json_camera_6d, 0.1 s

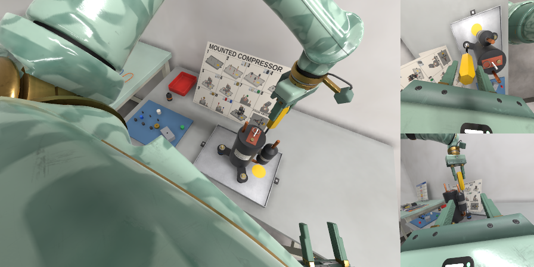R 289 233 385, -3 -96 28, 100 -3 1, 60. L 235 -62 465, -1 51 86, -86 43 -27, 43. Base. Head 44 59. Camera 665, 0 -51 -86
{"right": {"position": [0.289, 0.233, 0.385], "rotation": [0.000, -0.281, -0.960, 1.000, -0.025, 0.007], "gripper": 0.060}, "left": {"position": [0.235, -0.062, 0.465], "rotation": [0.509, 0.741, -0.438, -0.861, 0.434, -0.266], "gripper": 0.043}, "base": [0.000, 0.000, 0.000], "head": [0.768, 1.030]}

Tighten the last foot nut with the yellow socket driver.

{"right": {"position": [0.289, 0.233, 0.385], "rotation": [0.000, -0.281, -0.960, 1.000, -0.025, 0.007], "gripper": 0.060}, "left": {"position": [0.235, -0.062, 0.466], "rotation": [0.510, 0.740, -0.438, -0.860, 0.435, -0.267], "gripper": 0.040}, "base": [0.000, 0.000, 0.000], "head": [0.766, 1.029]}
